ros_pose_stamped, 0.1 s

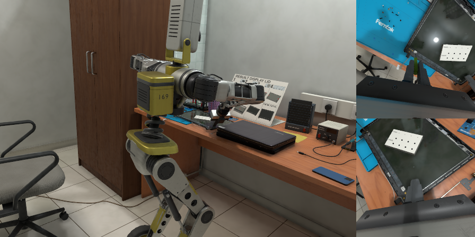R 427 200 772, 13 63 -77, 98 -21 -1, 0. L 335 448 869, -1 3 -100, 54 -84 -3, 10. Base. Camera -632 -1185 1320, 48 83 -29, 87 -49 4
right_pose: {position: {x: 0.4265, y: 0.1996, z: 0.7719}, orientation: {x: -0.733, y: -0.589, z: -0.260, w: 0.218}}
right_gripper: {position: 0.0000}
left_pose: {position: {x: 0.3353, y: 0.4479, z: 0.8687}, orientation: {x: -0.959, y: -0.282, z: 0.003, w: 0.015}}
left_gripper: {position: 0.0102}
base: {forward: 0.0000, left: 0.0000, turn_left: 0.000}

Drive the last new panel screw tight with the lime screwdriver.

right_pose: {position: {x: 0.4268, y: 0.1993, z: 0.7696}, orientation: {x: -0.734, y: -0.589, z: -0.259, w: 0.217}}
left_pose: {position: {x: 0.3356, y: 0.4481, z: 0.8688}, orientation: {x: -0.854, y: -0.521, z: -0.004, w: 0.014}}
left_gripper: {position: 0.0002}
